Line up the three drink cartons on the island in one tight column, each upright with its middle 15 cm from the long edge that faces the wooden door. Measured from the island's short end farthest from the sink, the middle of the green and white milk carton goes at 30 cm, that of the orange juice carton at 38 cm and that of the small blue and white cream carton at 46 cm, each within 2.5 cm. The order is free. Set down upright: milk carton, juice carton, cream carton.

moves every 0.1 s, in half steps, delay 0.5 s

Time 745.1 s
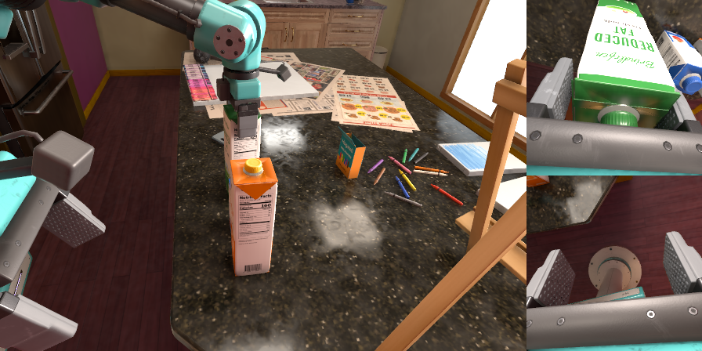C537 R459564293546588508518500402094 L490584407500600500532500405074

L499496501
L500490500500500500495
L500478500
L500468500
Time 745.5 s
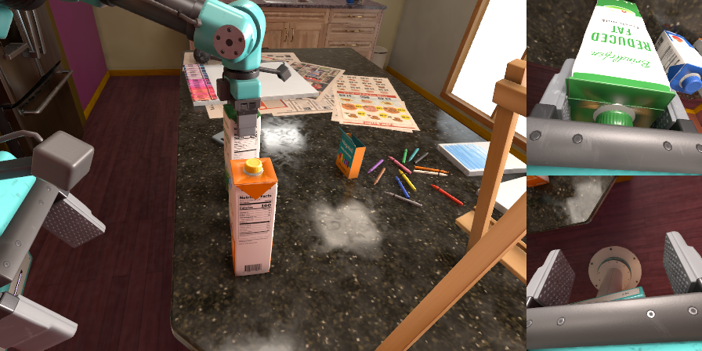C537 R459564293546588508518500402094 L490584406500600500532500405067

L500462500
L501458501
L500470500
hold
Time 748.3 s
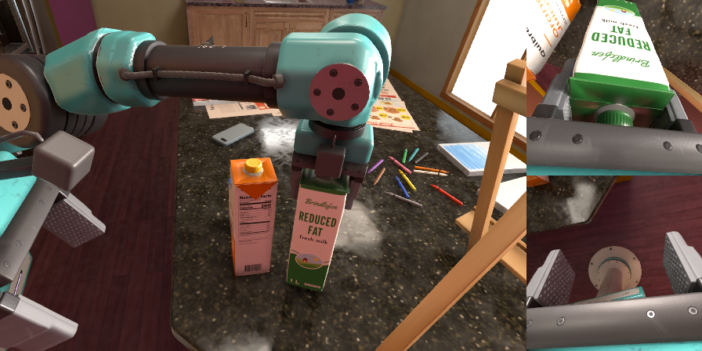C537 R459564293546588508518500402094 L523576339500600500598500479066

L477516502500486500500
L489516502
L499516501
L500508500
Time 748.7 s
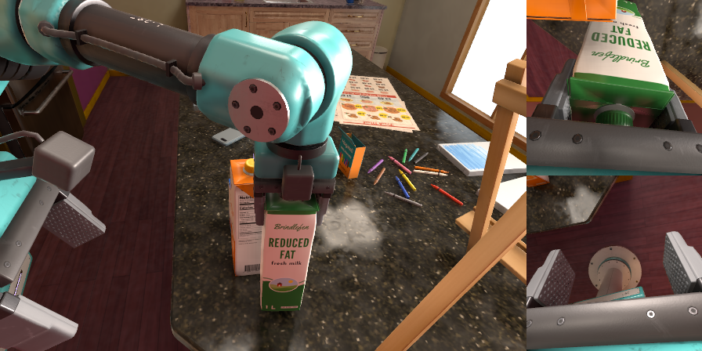C537 R459564293546588508518500402094 L508577331501600500600499506066

L501504501
L500504500500500500523
hold
L500502500
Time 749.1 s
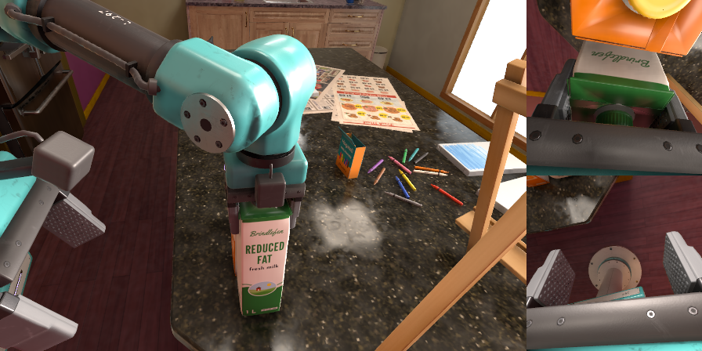C537 R459564293546588508518500402094 L502581331500600500598500518066

hold
hold
hold
hold
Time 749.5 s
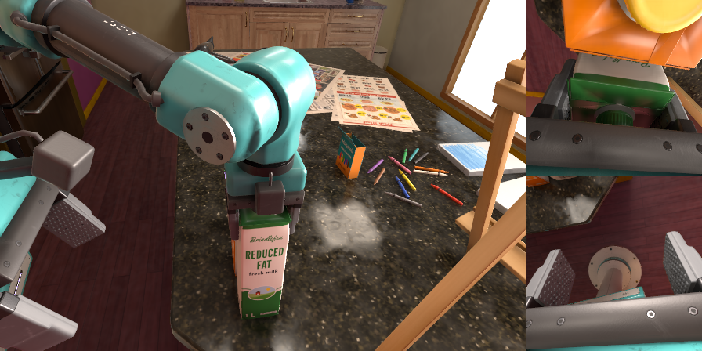C537 R459564293546588508518500402094 L502583332500600500598500518071

hold
hold
hold
hold
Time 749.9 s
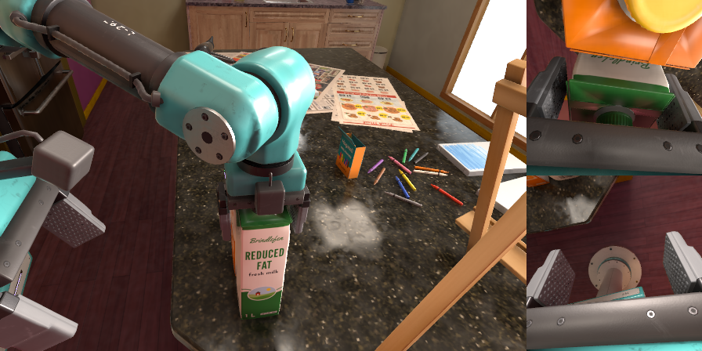C537 R459564293546588508518500402094 L502583332500600500598500518089

hold
hold
hold
hold
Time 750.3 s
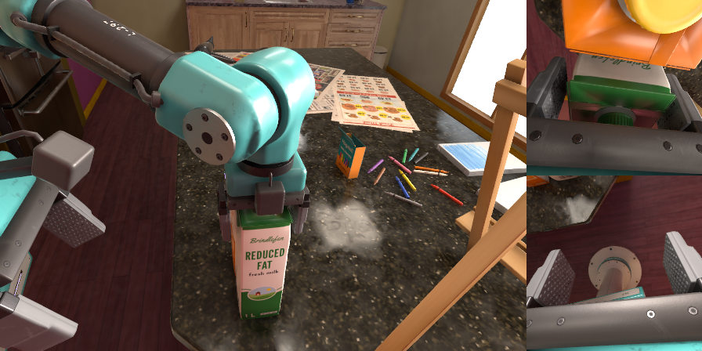C537 R459564293546588508518500402094 L502584332500600500598500518089

L500484497500500500505
L500464492
L502438485
L505420482
L504412480
L504418480
L502440485
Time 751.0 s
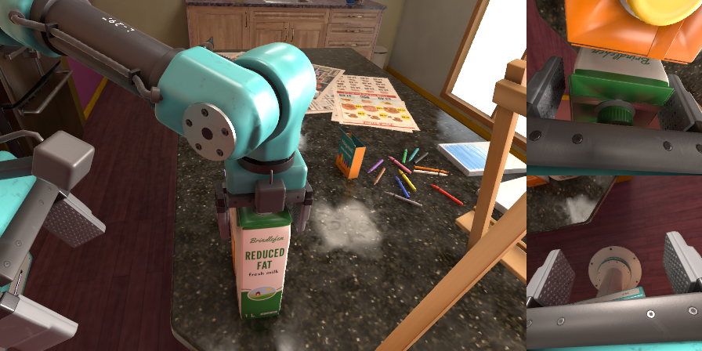C537 R459564293546588508518500402094 L502581331500600500598500518094

L502464493
L500484497
hold
hold
